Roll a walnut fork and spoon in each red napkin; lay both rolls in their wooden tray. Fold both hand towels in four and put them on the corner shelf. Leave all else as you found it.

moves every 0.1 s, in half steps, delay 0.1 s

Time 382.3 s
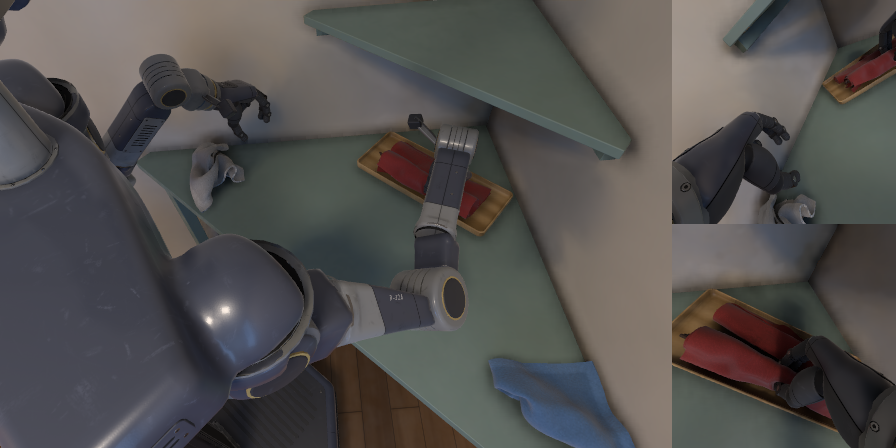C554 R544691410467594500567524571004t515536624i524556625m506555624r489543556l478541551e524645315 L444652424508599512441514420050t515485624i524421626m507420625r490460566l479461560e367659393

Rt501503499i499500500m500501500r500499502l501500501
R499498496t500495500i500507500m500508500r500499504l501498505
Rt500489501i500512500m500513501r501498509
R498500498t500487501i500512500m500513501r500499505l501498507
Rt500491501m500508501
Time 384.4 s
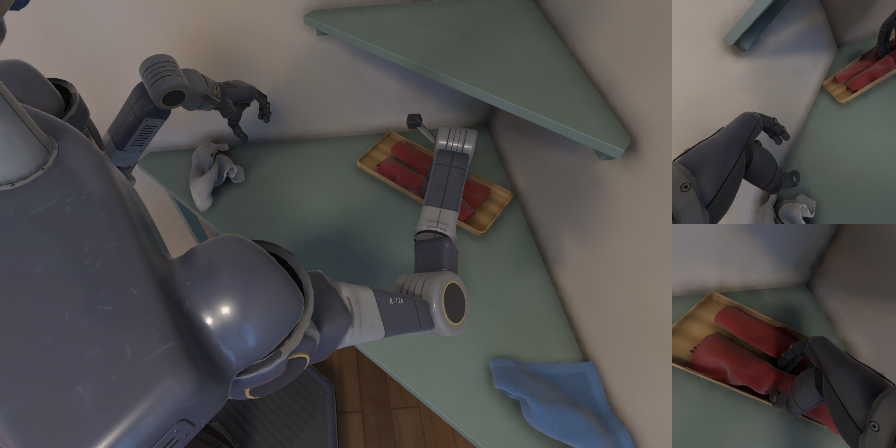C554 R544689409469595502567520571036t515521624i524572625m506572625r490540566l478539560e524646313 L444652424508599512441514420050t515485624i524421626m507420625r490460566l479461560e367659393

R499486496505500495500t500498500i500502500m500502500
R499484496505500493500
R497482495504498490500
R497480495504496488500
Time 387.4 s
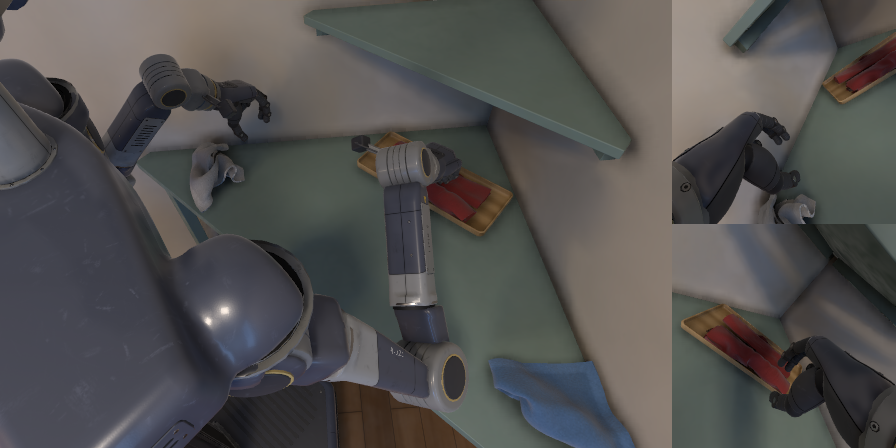C554 R535662387510599514558483580040t515519624i524574625m506574625r490540566l478539560e522655291 L444652424508599512441514420050t515485624i524421626m507420625r490460566l479461560e367659393

B497500500
B486497500
B470494500
B457491499
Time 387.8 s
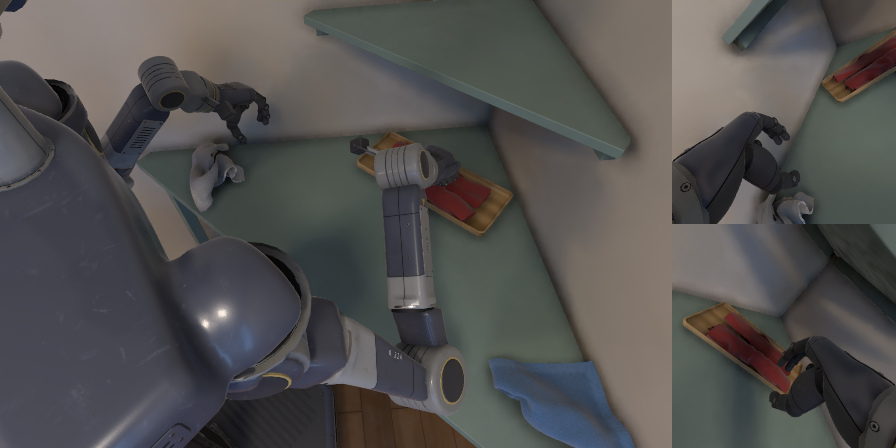C554 R533663385510599513558483580040t515519624i524574625m506574625r490540566l478539560e520655289 L442653422508599511441514420050t515485624i524421626m507420625r490460566l479461560e366659391

B450490499
B450490499
B456491499
B469493499
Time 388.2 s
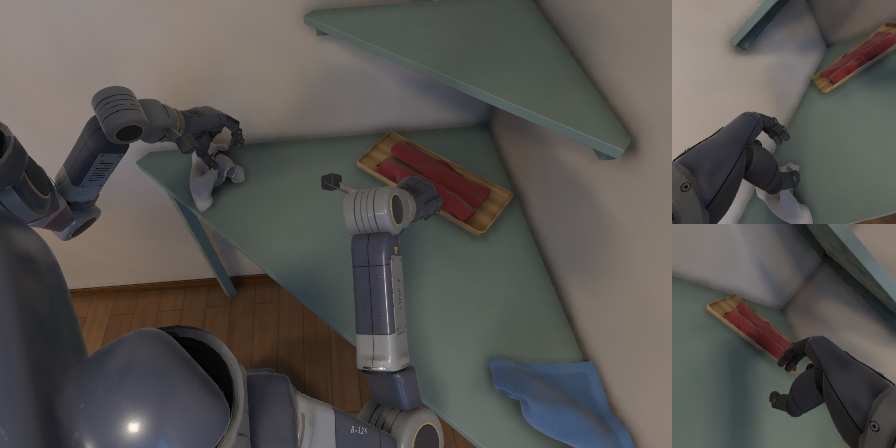C554 R522661363510598514558482579040t515519624i524574625m506574625r490540566l478539560e510655270 L431652400509599512441515420050t515485624i524421626m507420625r490460566l479461560e356659373

B485497500
hold
hold
hold
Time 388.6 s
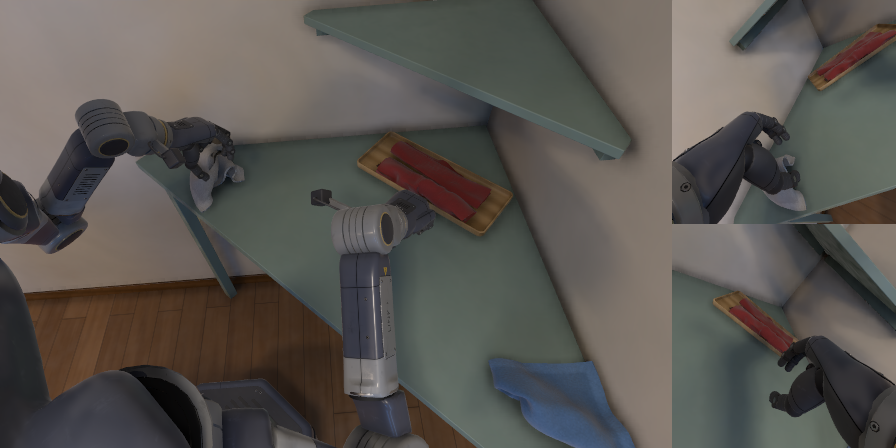C554 R519662358510598514558482579040t515519624i524574625m506574625r490540566l478539560e506655263 L428652395509599512441515420050t515485624i524421626m507420625r490460566l479461560e352659365

hold
hold
hold
hold
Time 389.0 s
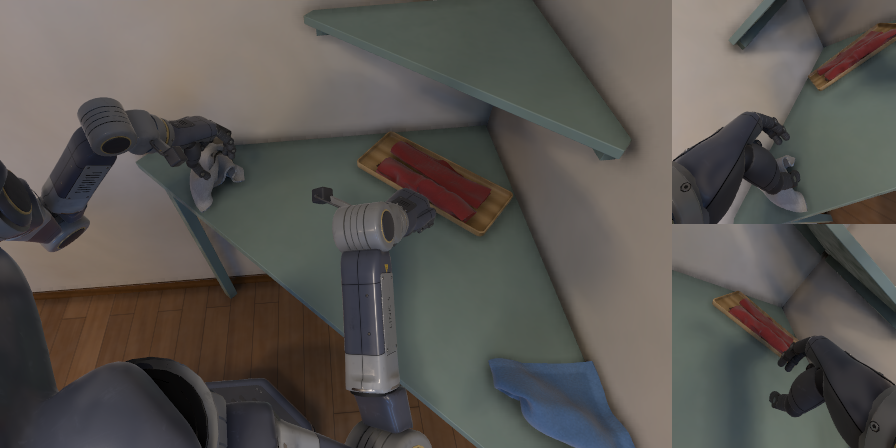C554 R519662359510598514558483579040t515519624i524574625m506574625r490540566l478539560e506655263 L428652396508599512441514420050t515485624i524421626m507420625r490460566l479461560e352659366

hold
hold
L479512507498490500500t500496500i499502500m500501500
L457526514498478502500t500495500i499505500m500505500
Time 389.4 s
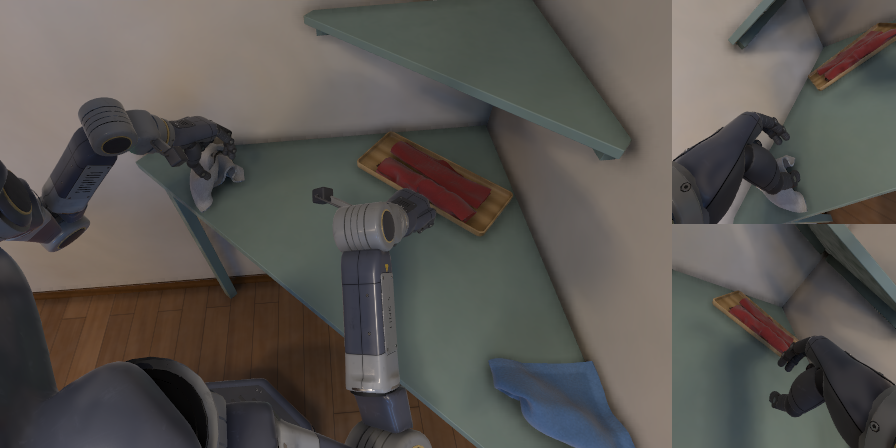C554 R519662359510599514558483579040t515519624i524574625m506574625r490540566l478539560e506655263 L428653396508599512442514420050t515485624i524421626m507420625r490460566l479461560e352659366

L451532517498474502500
L455532517498474502500i500503500m500505500
L461534516496474501500t500495500i500502500m500501500r500500499l500500499
L465534515496476501500t500501500i500501500r500499500l500500499e498514461
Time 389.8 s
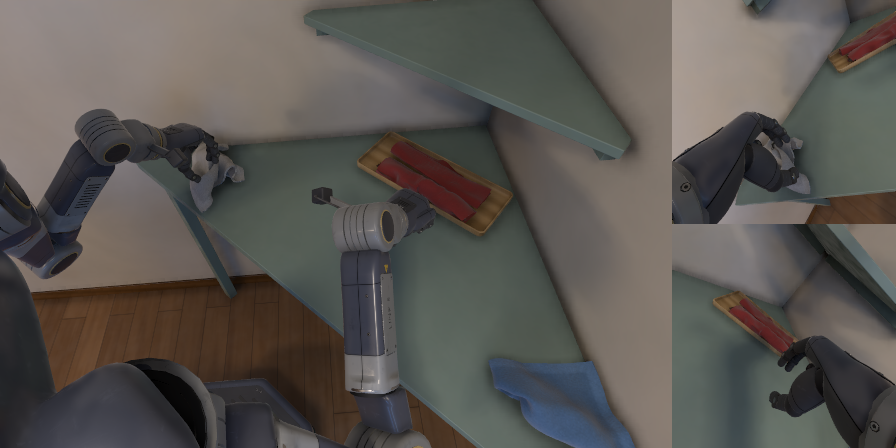C554 R519662359510599514558483579040t515519624i524574625m506574625r490540566l478539560e506655263 L418660400505599510458512410040t515480625i523426626m507426625r490460566l479461560e349664354

L470532513498476502500t500501500m499500500l501500500e499512467
L474532512498476502500t500502500m500501500r500500501e507512469
L478534513498478502500m500501500e509510469
L480536513498482502500
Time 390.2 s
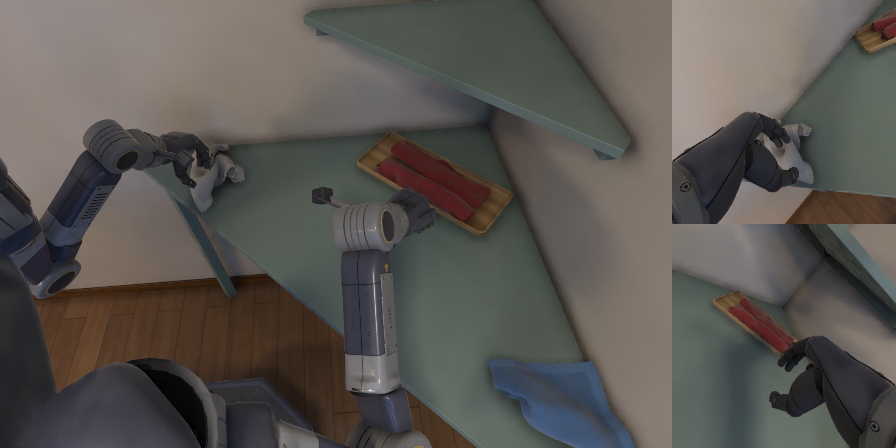C554 R519662359510599514558483579040t515519624i524574625m506574625r490540566l478539560e506655263 L412666403503600509473509404039t515480625i523427626m506426625r490459566l479461560e350667345

L482536511498486502500
L482536511498486500500
L484534510498484500500
L489534508498484500500
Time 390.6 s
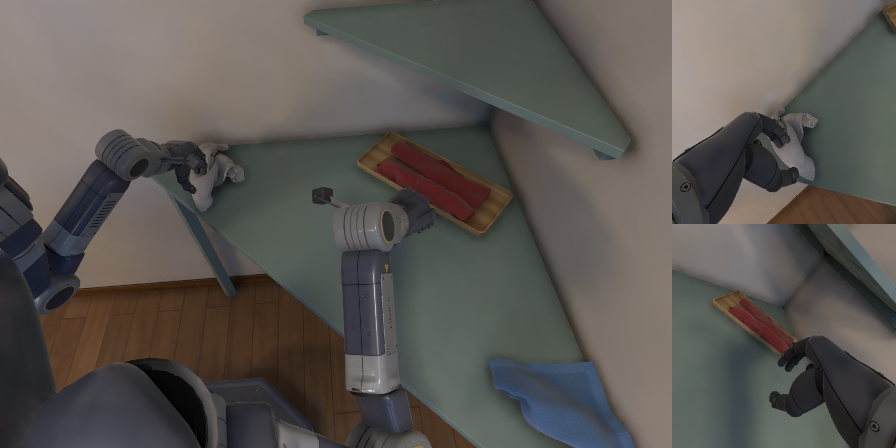C554 R519662359510599514558483579040t515519624i524574625m506574625r490540566l478539560e506655263 L408676407501600507487507401039t515480625i523427626m507426625r490460567l479461560e351669338

L491534505498486502500e490496496
L493530503498488502500e476490508
L496528501500492500500e474488510
L498526500e475490504
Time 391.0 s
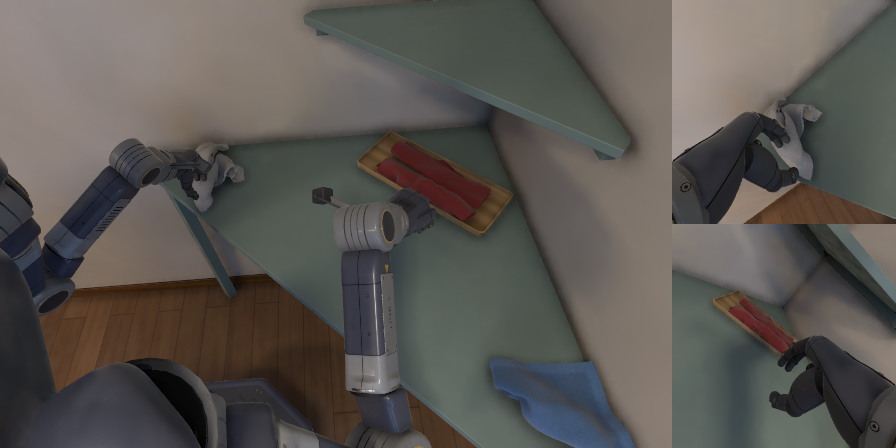C554 R519662359510599514558483579040t515519624i524574625m506574625r490540566l478539560e506655263 L406682408500600505496505400039t515480625i523427626m507426625r490460567l479461560e350669336

L498524498e475490504
L499524496e477488506
L498522498e479488507
L498518498e483488507
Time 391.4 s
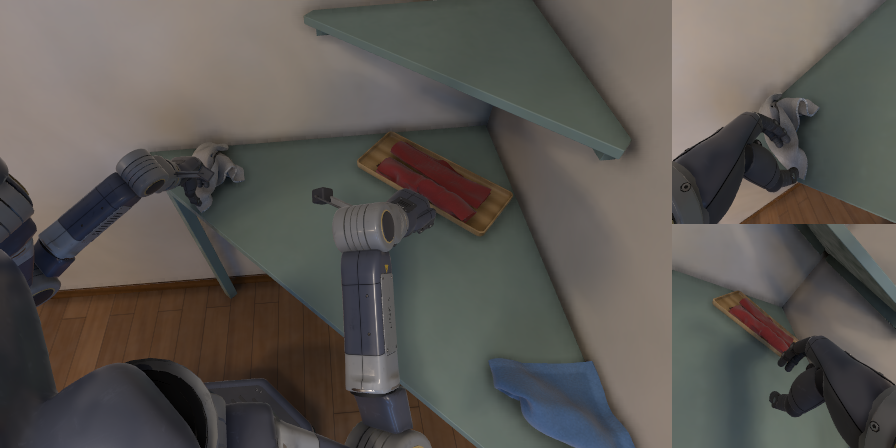C554 R519662359510599514558483579040t515519624i524574625m506574625r490540566l478539560e506655263 L406689408500600506498506400039t515480625i523427626m507426625r490460567l479461560e344666337

L498512498e491494507
Le499498504
L500498498500500500500
hold
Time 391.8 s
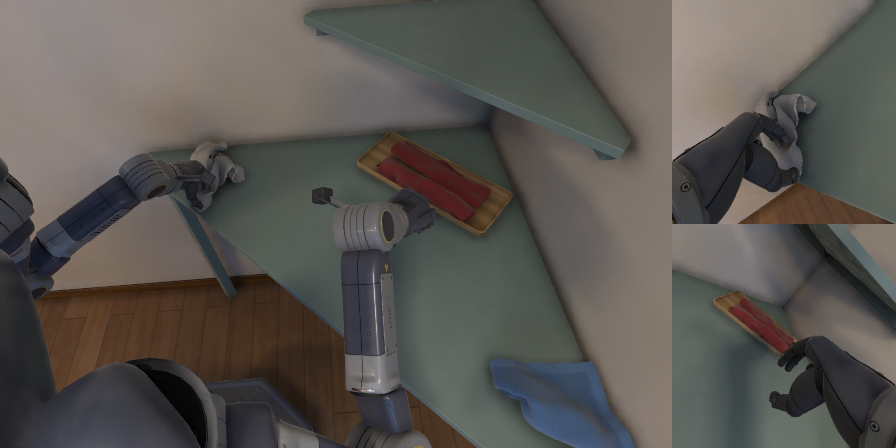C554 R519662359510599514558483579040t515519624i524574625m506574625r490540566l478539560e506655263 L406691408500600505498505400039t515480625i523427626m507426625r490460567l479461560e341665338

hold
hold
hold
L498502498
L498508498
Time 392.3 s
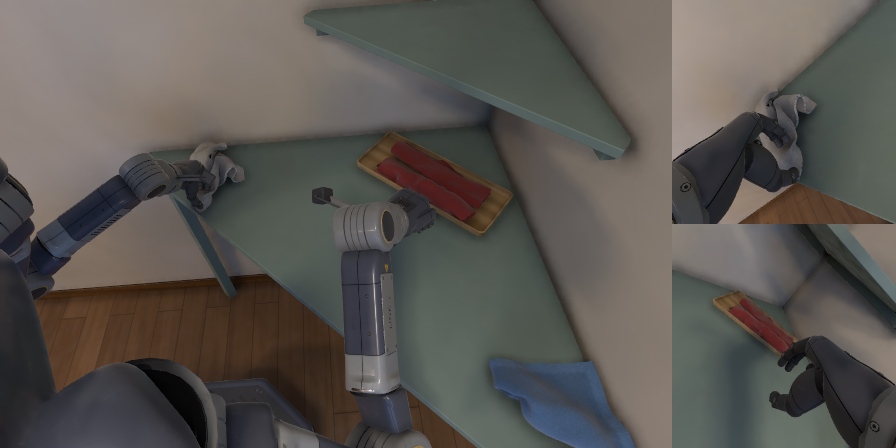C554 R519662359510599514558483579040t515519624i524574625m506574625r490540566l478539560e506655263 L406691408500600505498505400039t515480625i523427626m507426625r490460567l479461560e341665338

L498510500
L500512500
L500512498
L498510498i500499500
